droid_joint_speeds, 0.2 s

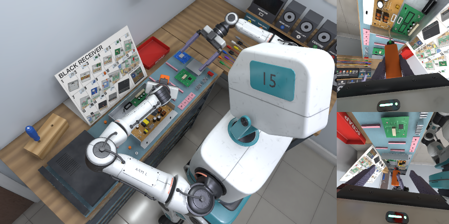R joints 81 80 -81 88 142 -75 -80, 457 -313 204, 14 81 -57, -99 17 -1, 128. L joints 99 23 -98 113 65 -45 45, 462 -110 187, 37 -61 -70, 85 53 -1, 42. Torso joints 337. Base. Camera 108 455 1109, 23 -44 -87, -75 -65 14

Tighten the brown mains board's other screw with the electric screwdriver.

[0.00, 0.00, 0.00, 0.00, 0.00, 0.00, 0.00, 0.00, 0.00, 0.00, 0.00, 0.00, 0.00, 0.00, 0.00, 0.75, 0.000, 0.000, 0.000, 0.00]
